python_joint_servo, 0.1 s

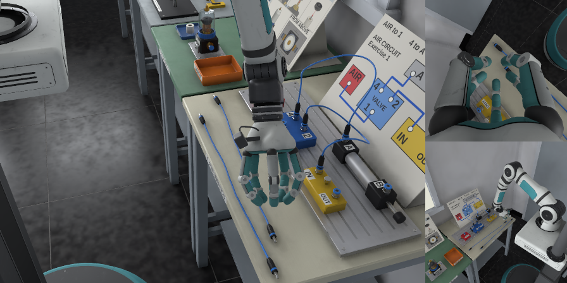R joints 6 59 105 -68 42 -16, 500 -206 114, -11 -61 -78, 27 74 -61, 40, tips 0 -28 146, 27 -9 147, 17 23 147, -16 23 147, -26 -8 146. Torso joints 875. Base. Camera 206 -770 771, 22 74 -64, 96 -29 0
arm.servo_j([0.113, 1.030, 1.837, -1.181, 0.732, -0.284])
arm.gripper.move(0.040)
arm.move_thumb(0.000, -0.028, 0.146)
arm.move_index(0.027, -0.009, 0.147)
arm.move_middle(0.017, 0.023, 0.147)
arm.move_ring(-0.016, 0.023, 0.147)
arm.move_little(-0.026, -0.008, 0.146)
torso.move(0.875)
base.move(0.000, 0.000, 0.000)

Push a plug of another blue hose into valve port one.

arm.servo_j([0.088, 1.135, 1.804, -1.321, 0.751, -0.250])
arm.move_index(0.027, -0.009, 0.146)
arm.move_middle(0.016, 0.023, 0.147)
arm.move_ring(-0.016, 0.023, 0.146)
arm.move_little(-0.027, -0.009, 0.146)
